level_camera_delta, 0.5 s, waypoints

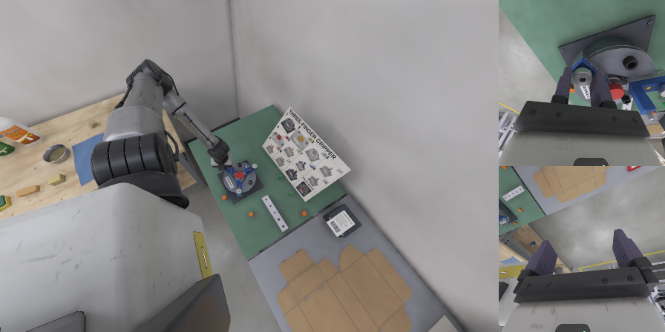R 288 222 -389, 0 100 0, 34 0 -94, 94. L -133 800 353, 0 100 0, 100 0 4, 32. Base. Head 70 66. Camera 919, 0 91 41, 100 0 0

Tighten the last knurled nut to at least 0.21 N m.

L500499506500418500500 B500500500
